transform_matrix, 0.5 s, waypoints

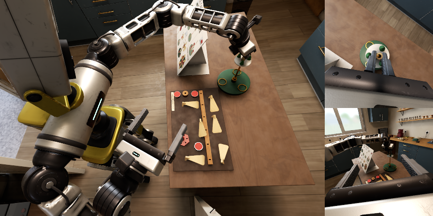R 332 -22 413, 32 94 -7, 94 -31 14, 110. L 601 417 219, 41 28 -87, 56 -83 0, 15. Base. Camera 412 -161 793, -21 41 -89, 97 19 -14
right matrix: -0.114 0.940 0.321 0.332 0.113 -0.309 0.944 -0.022 0.987 0.144 -0.070 0.413; gripper: 0.110
left matrix: 0.722 0.556 0.411 0.601 0.482 -0.831 0.277 0.417 0.496 -0.002 -0.869 0.219; gripper: 0.015
base: 0.000 0.000 0.000

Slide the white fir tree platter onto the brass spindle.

right matrix: -0.115 0.940 0.322 0.332 0.113 -0.309 0.944 -0.022 0.987 0.145 -0.070 0.412
left matrix: 0.722 0.555 0.413 0.601 0.482 -0.832 0.275 0.417 0.496 0.000 -0.868 0.137; gripper: 0.010
